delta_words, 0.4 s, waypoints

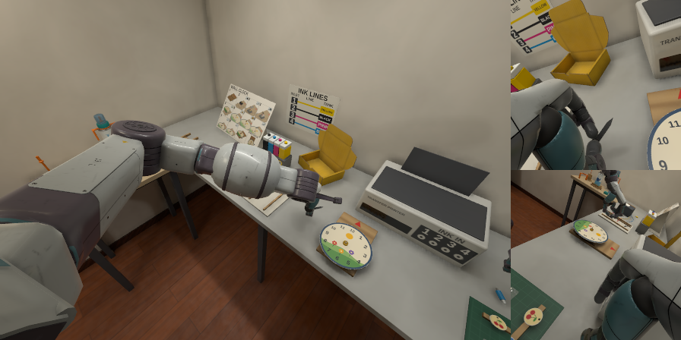R 740 580 233, -8 99 -9, -84 -2 55, 27, tips 22 25 153, 22 90 155, 9 54 93. L 216 637 499, 10 99 -6, -33 -2 -95, 0, tips 24 -45 134, 27 -70 135, 9 -55 80. Base. Camera 717, 0 66 75, 100 0 0

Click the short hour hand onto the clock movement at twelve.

R right 0 open 1t500500500i500500500m500500500 L right 67 down 5 near 93 ccw 25 tipleft 1t502492496i501506498m500499499 B500500500
